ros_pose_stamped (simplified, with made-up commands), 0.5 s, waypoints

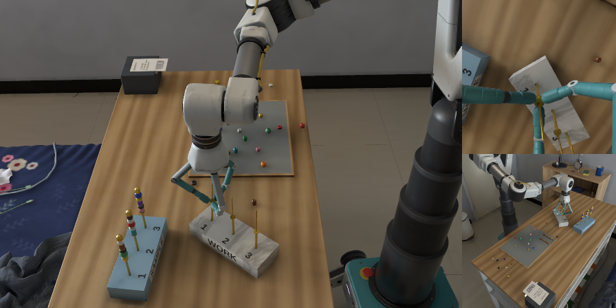R 552 57 877, 0 1 -100, -97 26 0, 10, tips 0 -11 167, 10 5 167, -10 6 167. Base. Camera 552 836 1729, -4 -75 -66, -100 9 -4
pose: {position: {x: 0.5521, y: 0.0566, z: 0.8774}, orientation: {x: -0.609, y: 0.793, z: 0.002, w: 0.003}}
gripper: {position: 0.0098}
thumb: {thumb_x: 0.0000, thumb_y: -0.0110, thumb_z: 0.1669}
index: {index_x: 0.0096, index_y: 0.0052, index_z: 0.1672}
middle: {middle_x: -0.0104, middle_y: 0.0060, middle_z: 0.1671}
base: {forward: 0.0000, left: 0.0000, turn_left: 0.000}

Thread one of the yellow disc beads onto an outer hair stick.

pose: {position: {x: 0.5514, y: 0.0569, z: 0.8761}, orientation: {x: -0.610, y: 0.793, z: 0.002, w: 0.003}}
gripper: {position: 0.0077}
thumb: {thumb_x: 0.0000, thumb_y: -0.0098, thumb_z: 0.1664}
index: {index_x: 0.0086, index_y: 0.0052, index_z: 0.1672}
middle: {middle_x: -0.0094, middle_y: 0.0060, middle_z: 0.1671}
